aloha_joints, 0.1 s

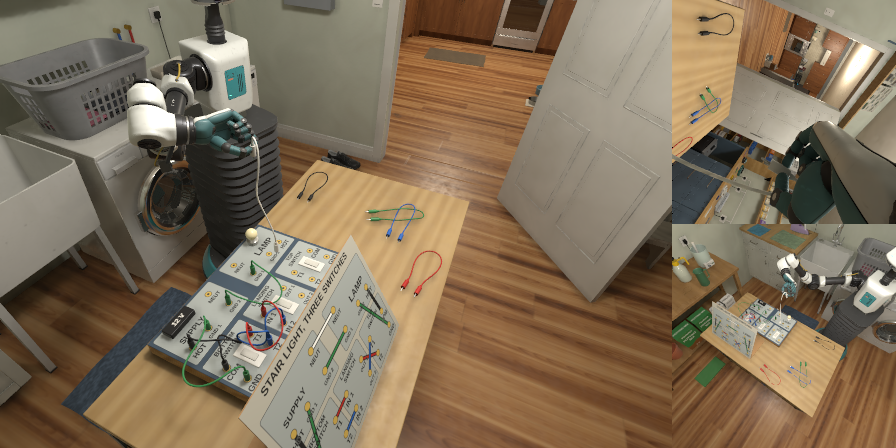R joints 74 41 67 99 -99 -119, 619 -359 386, 86 41 -30, -43 90 0, 1, tips 19 35 106, 18 57 108, 7 45 63, -10 44 55, -22 42 51. Torso joints 328. Base. Camera 1222 -818 830, -46 58 -67, 77 64 3
[1.287, 0.719, 1.168, 1.725, -1.735, -2.083, 0.01, 0.019, 0.035, 0.106, 0.018, 0.057, 0.108, 0.007, 0.045, 0.063, -0.010, 0.044, 0.055, -0.022, 0.042, 0.051, 0.328, 0.000, 0.000, 0.000]

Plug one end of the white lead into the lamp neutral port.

[1.215, 0.724, 1.176, 1.739, -1.710, -2.122, 0.00, 0.019, 0.043, 0.102, 0.020, 0.049, 0.104, 0.007, 0.045, 0.063, -0.010, 0.044, 0.055, -0.022, 0.042, 0.051, 0.351, 0.000, 0.000, 0.000]
